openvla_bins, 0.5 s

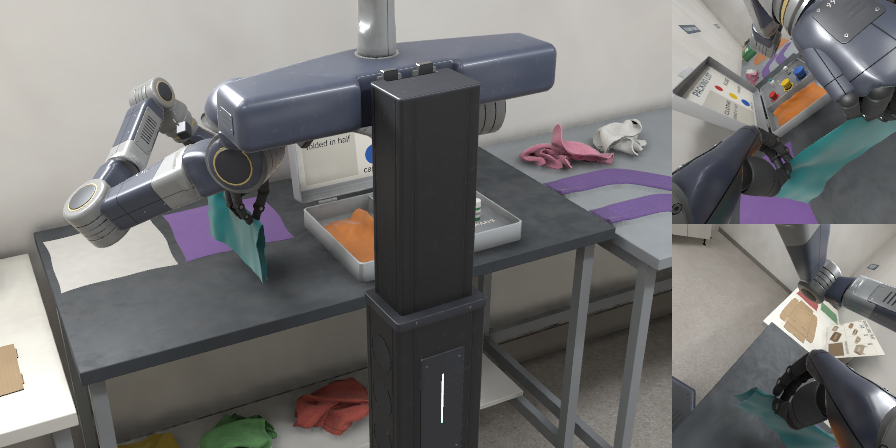R -167 -15 1689, 3 89 44, -89 22 -39, 0, tips 16 34 124, 23 50 124, 6 47 125, -10 43 56, -22 42 51. L -240 -77 1818, 3 89 45, -90 22 -38, 0, tips 17 -51 120, 24 -62 125, 5 -61 123, -10 -43 56, -22 -42 51. Base. Camera 924, -3 -89 -45

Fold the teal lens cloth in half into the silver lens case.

173 114 149 128 128 128 0 128 128 128 128 128 128 128 128 128 128 128 128 128 128 128 173 114 149 128 128 128 0 128 128 128 128 128 128 128 128 128 128 128 128 128 128 128 128 128 128
